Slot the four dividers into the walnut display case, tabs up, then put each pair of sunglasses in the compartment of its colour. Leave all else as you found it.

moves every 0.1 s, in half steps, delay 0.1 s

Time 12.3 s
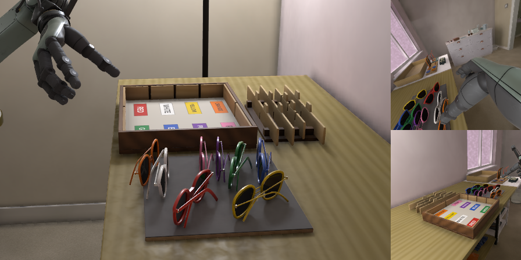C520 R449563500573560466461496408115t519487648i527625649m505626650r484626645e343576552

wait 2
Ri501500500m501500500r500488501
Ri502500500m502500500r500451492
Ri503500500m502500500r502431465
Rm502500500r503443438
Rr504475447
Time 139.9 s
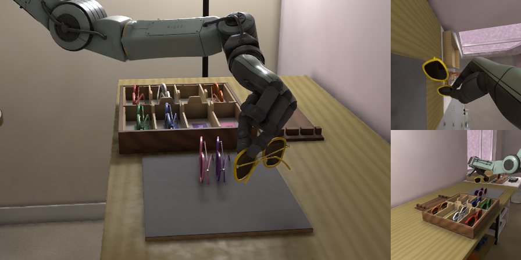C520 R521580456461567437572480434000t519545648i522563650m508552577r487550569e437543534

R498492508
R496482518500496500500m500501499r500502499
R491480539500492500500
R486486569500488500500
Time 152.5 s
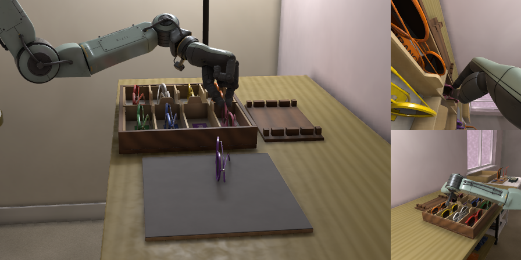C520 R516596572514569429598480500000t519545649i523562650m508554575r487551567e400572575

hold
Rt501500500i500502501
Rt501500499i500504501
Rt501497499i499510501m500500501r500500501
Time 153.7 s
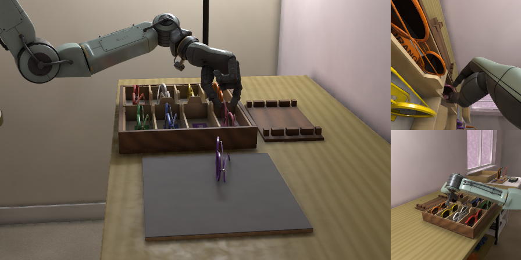C520 R516595572514569429598480500008t520536649i521575651m508551587r487548579e400572575

R497444457t500499500m499501502
R495456427500502500500t500502500
R491480405498504499500t500503500
R491496392498504499500t500504500
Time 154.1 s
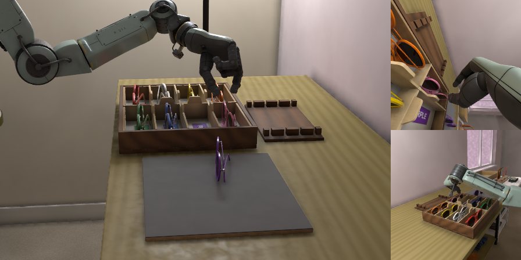C520 R515585563514570429598480500010t520534649i521575651m508552589r487548580e400572572

R491500392500504500500t500502500
R491500392500504500500
R491500392498504499500
R492502390498504499500
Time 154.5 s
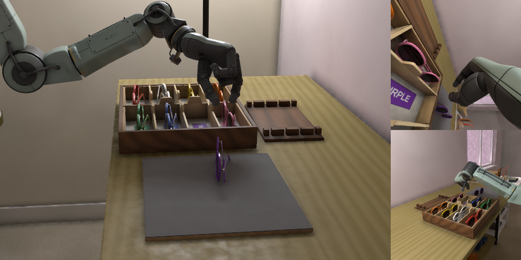C520 R513585539512570429598480497007t520537649i521575651m508552590r487548580e396575563

R491500392
R489500391498504499500
R489500391
R492506396500504500500
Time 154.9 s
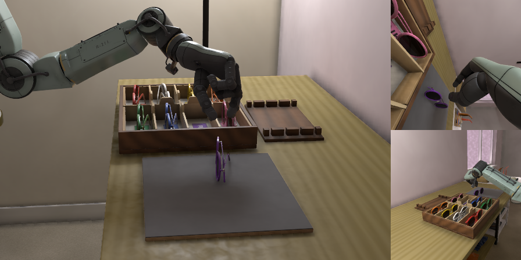C520 R511585514510569428598480494007t520537649i521575651m508552590r487548580e394576556

R492512403
R494522429498502499500
R497532465
R499528491
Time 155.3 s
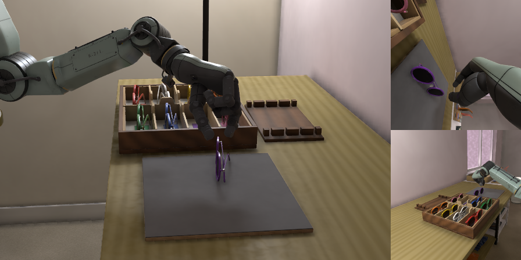C520 R509589493508569428598480492007t520537649i521575651m508552590r487548580e393576550

R498514499
hold
hold
hold
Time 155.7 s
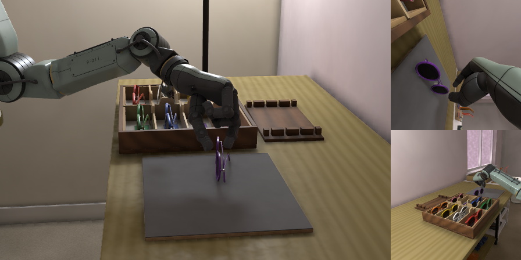C520 R509591492508569428598480492007t520537649i521575651m508552590r487548580e392576550

R504502501500496500500
R506504500500492500500
R505512497502492501500
R503518499502494501500
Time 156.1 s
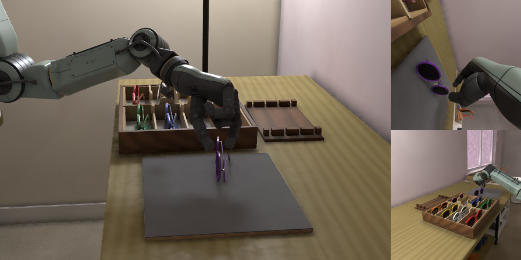C520 R510592492511569428598480496007t520537649i521575651m508552590r487548580e392576550

R500522500
R500520500
R500512500
hold
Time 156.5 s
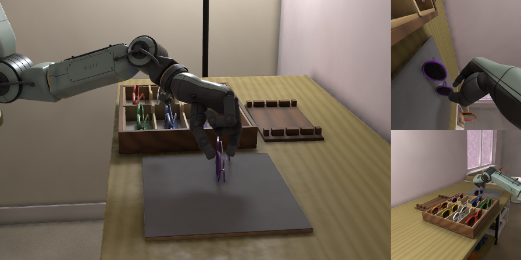C520 R510596492512569429598480497007t520537649i521575651m508552590r487548580e391576550

hold
hold
Rt500504500i500495500
Rt500505500i500494500
Rt500505500i501493500
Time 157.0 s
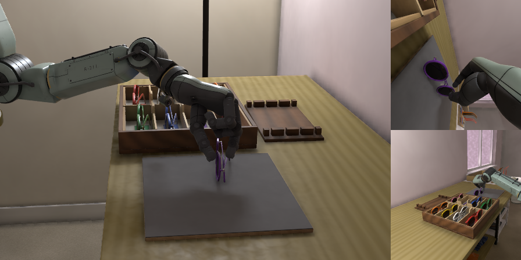C520 R510597492512569429598480497004t520539649i521572651m507552590r487548580e391577550

Rt500505500i501493500
Rt500505500i501493500
Rt499505500
R500494500t499505500
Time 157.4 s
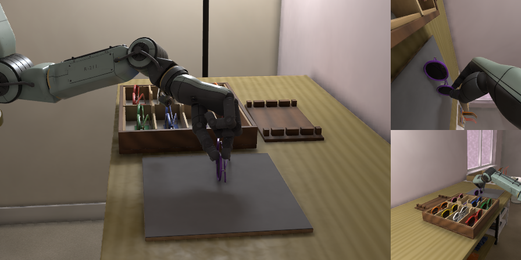C520 R510597492512569429598480497000t520545649i522565651m507552590r487548580e391577550

R500482500t500504498i500495498
R500462500t502508497i501492498m501500497r500501497
R500442500t502512495i501490496m501500496r500500496
R500432500i501492497m500500496
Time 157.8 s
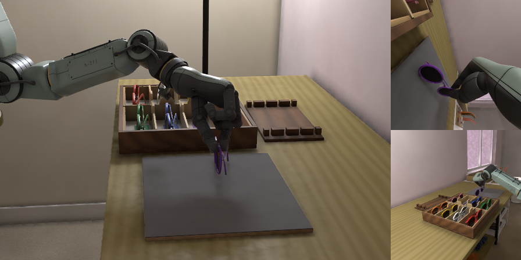C520 R510591492512569429598480497000t519545649i522562650m508552588r487549578e392576550

R500436500t502512496i502490496m500500496r500500497
R500456500500500500500t502511497i502489496m500500496r500500497
R500480500
Rm500500496r500501497
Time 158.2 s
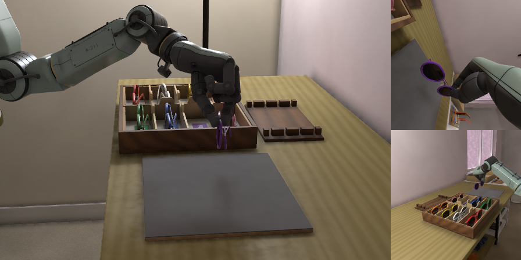C520 R510579492512569429598480498000t519546648i523563650m508552582r487548574e395575549

hold
Rm500500496r500501497
R501492504
R498476514m500501497r500501497
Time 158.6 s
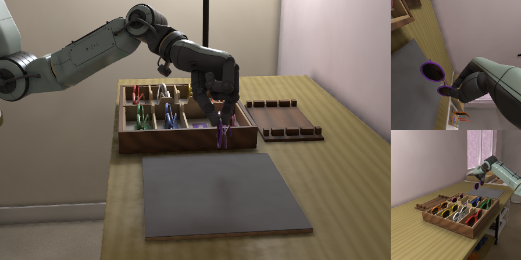C520 R510579493512569429598480498000t519546649i523563650m508552578r487550570e396575549

R492470537500498500500
R486478569500494500500
R482490595500494500500t503511497m500501500r500501499
R480494605500494500500
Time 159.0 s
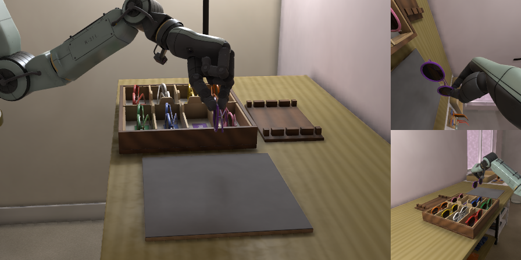C520 R508574504514569429598480500000t519546649i523563650m508553576r487551568e394575551

R482498608500494500500
R482498608500494500500
R480498607502492501500
R479496609501492503500
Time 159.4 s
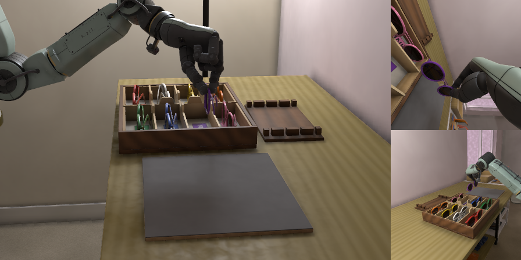C520 R504573527518569430598479505000t519546649i522563650m508554576r486551567e389578558

R480508601499494502500
R485528585500496500500
R490548558502496501500
R496562526
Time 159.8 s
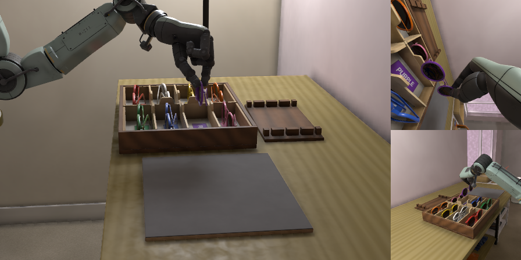C520 R500577548521569430597480510000t519546649i522563650m508554576r486551567e384579563

R500570506
R500572500
R500560500
R500542500
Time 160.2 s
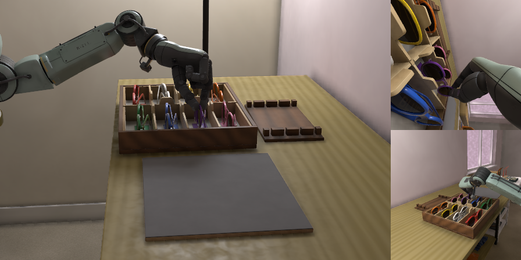C520 R500592549521569431598480510000t519546649i522563650m508554576r486551567e379580562

R500524500
R498510499
hold
hold
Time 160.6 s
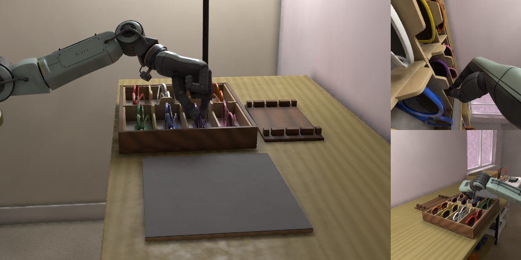C520 R500596549521569431597480510000t519546649i522563650m508554576r486551567e377580562

hold
Rt502506498i501495498
Rt501500500i500499500
Rt500499500i500501500
Rt500499500
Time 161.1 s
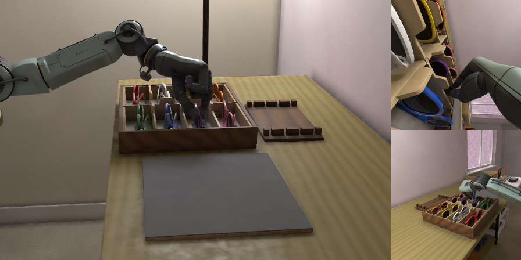C520 R500596549521569431597480510000t519546649i522565651m508554576r486551567e377580562

Rt500499500i500500499
Rt500499500i500501500
Rt500495500i499505500m500500501r500500501
Rt501492500i499510500m500501504r500498506
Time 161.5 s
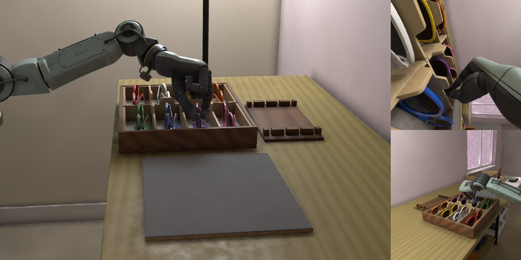C520 R500597549521569431597480510000t519544649i522565650m508554576r486551567e377580561

Rm500498508r500499506
Rt500497500m500496507r500499507
Rm500499507r500499506
Rt500501500m500500505r500499505
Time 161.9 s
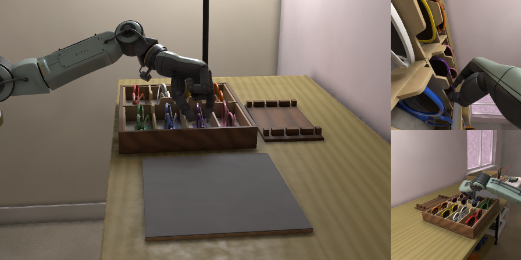C520 R500596549521569431597480510007t520537649i521574650m508552584r487550574e377580561

R500492500m500500503r500499503
R502480501m500500502
R502466501r500500501
R500454500
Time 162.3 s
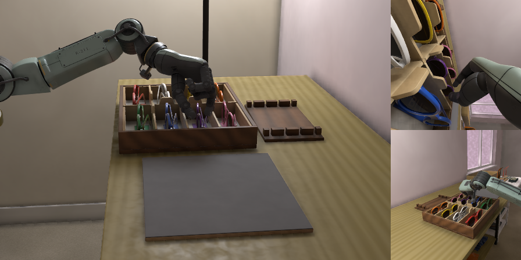C520 R500594550522569431597480510007t520537649i521575650m508552588r487548579e378580562

R498452499
R498462499
R500478500
hold
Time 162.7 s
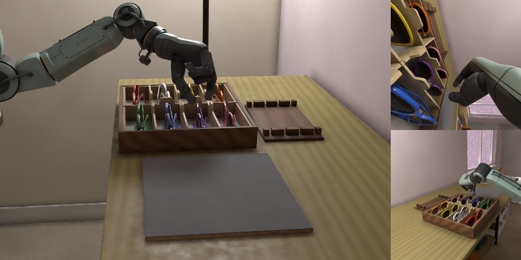C520 R500584550522569431597480510007t520538649i521575650m508552589r487549580e381579562

R500498500
hold
hold
R489492501t500497500i499503500
R474484502t500494500i499506500
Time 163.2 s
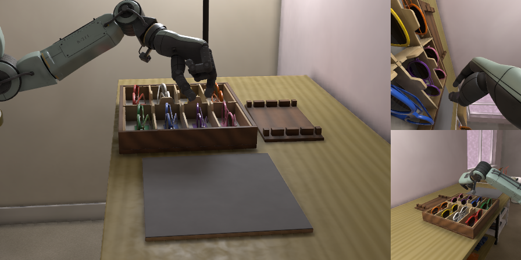C520 R500584550521569431597480510007t520538649i521575650m508552589r487549580e381579562

R455472502t500491500i499509500
R441462502t500489500i499510500
R437462500t500489500i499511500
R441464500t500489500i499511500
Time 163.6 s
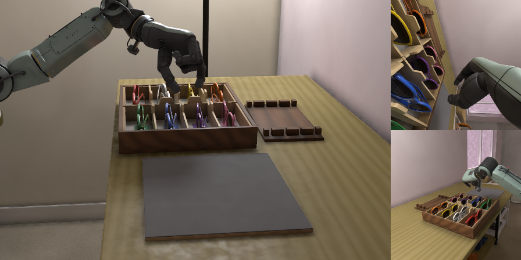C520 R491578550522569431597480511021t520528649i520584650m508552589r487549580e375580561

R456472500t500489500i500511500
R470482501t500489500i500510500
R485490499
R496498501
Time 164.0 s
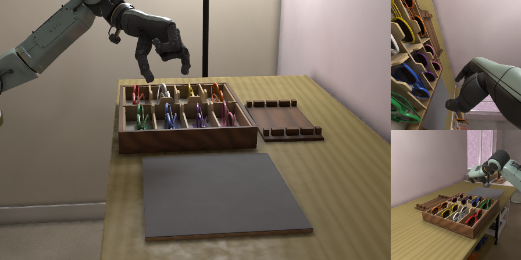C520 R480572550522569431597480511042t519514649i520599650m508552589r487549580e369581560

hold
hold
hold
hold
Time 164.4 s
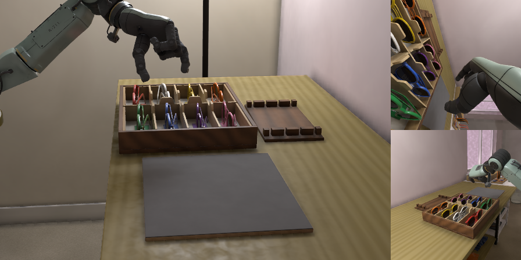C520 R480571550521569431597480510047t519511649i519601650m508552589r487549580e369581560

hold
hold
hold
hold
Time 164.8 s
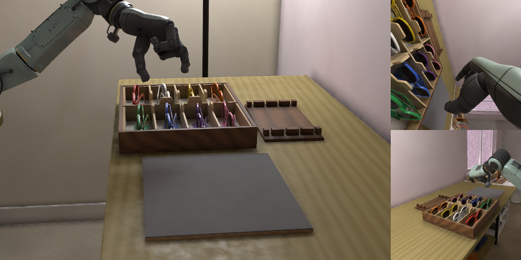C520 R480571550521569431597480510047t519511649i519601650m508552589r487549580e369581560

hold
hold
hold
hold
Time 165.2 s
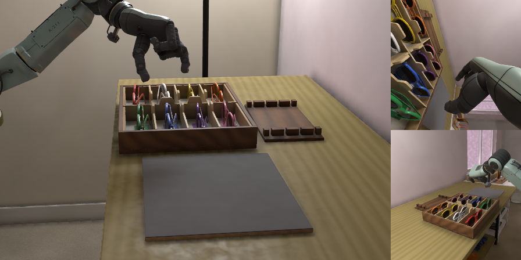C520 R480571550521569431597480510047t519511649i519601650m508552589r487549580e369581560

done
